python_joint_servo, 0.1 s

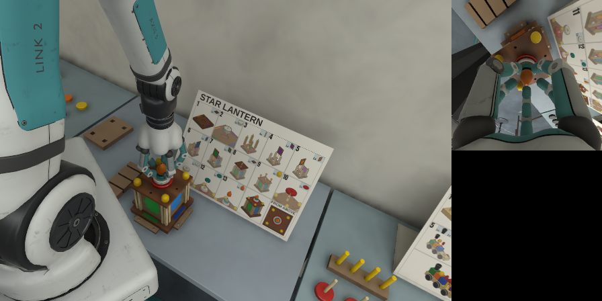R joints -35 12 143 1 25 94, 321 188 187, 0 0 -100, 52 -86 0, 38, tips 0 -27 147, 26 -8 146, 16 22 146, -16 22 147, -26 -9 146. Torso joints 784. Base. Camera 99 -263 755, 50 51 -70, 79 -59 13
arm.servo_j([-0.618, 0.211, 2.492, 0.011, 0.436, 1.636])
arm.gripper.move(0.038)
arm.move_thumb(0.000, -0.027, 0.147)
arm.move_index(0.026, -0.008, 0.146)
arm.move_middle(0.016, 0.022, 0.146)
arm.move_ring(-0.016, 0.022, 0.147)
arm.move_little(-0.026, -0.009, 0.146)
torso.move(0.784)
base.move(0.000, 0.000, 0.000)

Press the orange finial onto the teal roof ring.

arm.servo_j([-0.619, 0.142, 2.494, 0.010, 0.503, 1.640])
arm.gripper.move(0.050)
arm.move_thumb(0.000, -0.034, 0.147)
arm.move_index(0.032, -0.011, 0.146)
arm.move_middle(0.020, 0.027, 0.146)
arm.move_ring(-0.020, 0.027, 0.147)
arm.move_little(-0.032, -0.011, 0.146)
